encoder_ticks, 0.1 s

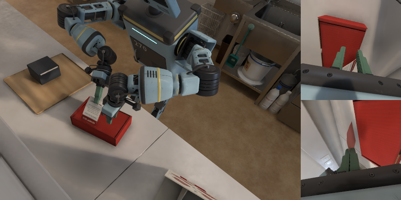R joints 120 14 -98 107 40 -60 -1, 541 95 158, 69 45 -56, -56 -16 -81, 0. L joints 137 37 -115 90 113 -74 -28, 550 199 145, 5 -13 -99, 97 26 1, 28. Torso joints 443. Base. Camera 906 600 890, -56 -36 -75, -66 74 13
3408,2209,932,3269,2503,1366,2031,0,3612,2470,741,3076,3334,1203,1727,28,443,0,0,2048

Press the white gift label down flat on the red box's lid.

3392,2213,925,3275,2481,1371,2037,0,3614,2420,731,3057,3319,1180,1758,28,443,0,0,2048
